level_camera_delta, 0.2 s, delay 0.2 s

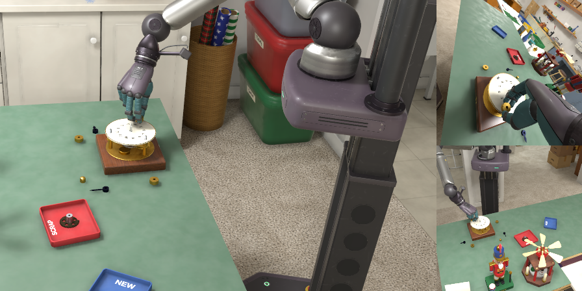R -119 879 1493, 1 100 1, -37 1 -93, 14, tips 15 32 124, 24 62 125, 6 60 124, -11 43 56, -22 42 51. Base. Camera 977, 6 54 84, 99 -11 0

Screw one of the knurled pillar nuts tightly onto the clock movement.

R500499499500566501511t500493500i500507500m500507500r500499502l500499501 B500500500
